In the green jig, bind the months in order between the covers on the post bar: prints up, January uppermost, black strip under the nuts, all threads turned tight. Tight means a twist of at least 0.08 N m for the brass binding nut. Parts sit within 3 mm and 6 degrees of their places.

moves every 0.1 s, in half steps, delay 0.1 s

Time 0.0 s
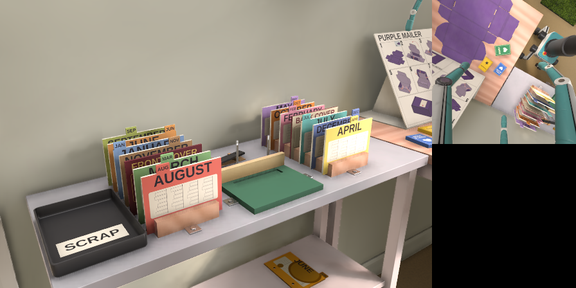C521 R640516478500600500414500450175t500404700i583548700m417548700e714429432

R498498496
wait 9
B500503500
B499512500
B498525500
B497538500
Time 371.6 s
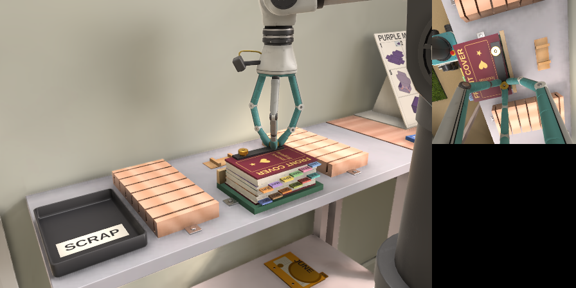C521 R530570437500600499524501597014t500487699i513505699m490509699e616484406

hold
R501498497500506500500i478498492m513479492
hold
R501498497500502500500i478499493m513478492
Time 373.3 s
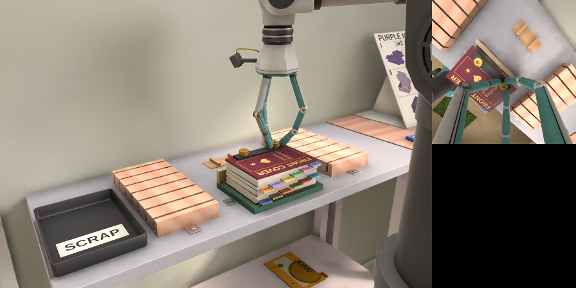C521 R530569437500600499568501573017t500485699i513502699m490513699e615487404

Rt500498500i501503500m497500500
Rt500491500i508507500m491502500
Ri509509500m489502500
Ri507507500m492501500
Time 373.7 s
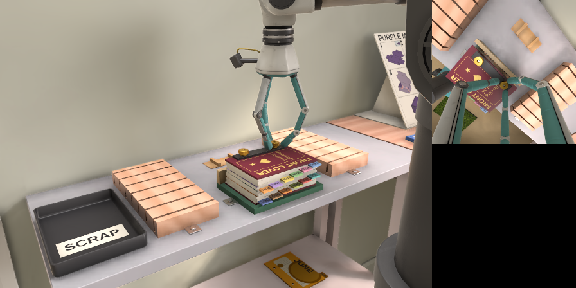C521 R530570437500600499568501573029t500479699i518508699m483513699e615487403

Ri501503500m498499500
hold
hold
R499488498t500493500i506503500m495503500
R498478496i506503501
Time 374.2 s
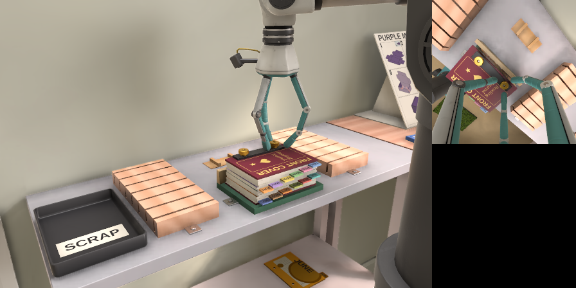C521 R530570437500600499568501573037t500475699i521513699m478513699e615487403

R500460496
R502442495
R503420492e516470517
R506402489e518462520
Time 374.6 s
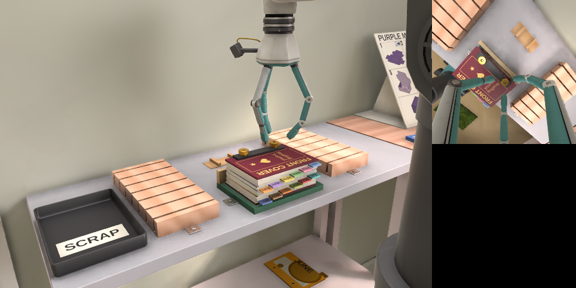C521 R530563437500600500568501573050t500469699i527516700m473515699e616486404

R507390486
R508386483
R507398486
R505418487
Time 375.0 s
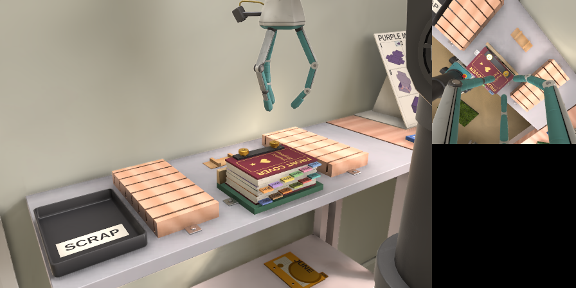C521 R532545435499600500568500573050t500468699i527516700m473516699e619480407

R503448492
hold
hold
hold
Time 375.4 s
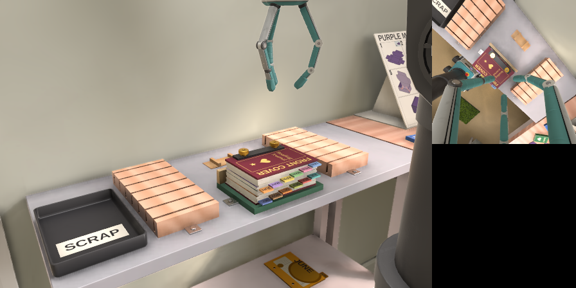C521 R532537434500600500568501573050t500468699i527516700m473516699e620476409

hold
hold
hold
hold
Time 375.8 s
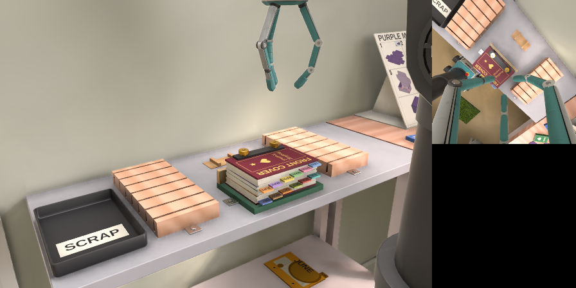C521 R532537434500600499568501573050t500468699i527516700m473516699e620476409

hold
hold
hold
hold
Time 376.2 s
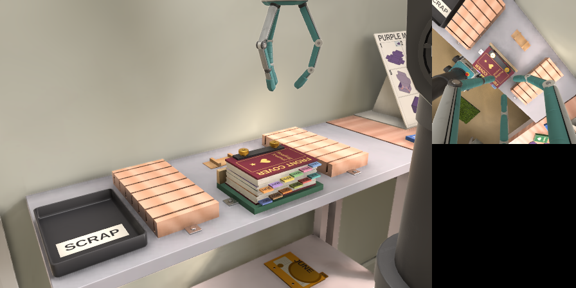C521 R532537434500600499568501573050t500468699i527516700m473516699e620476409

done
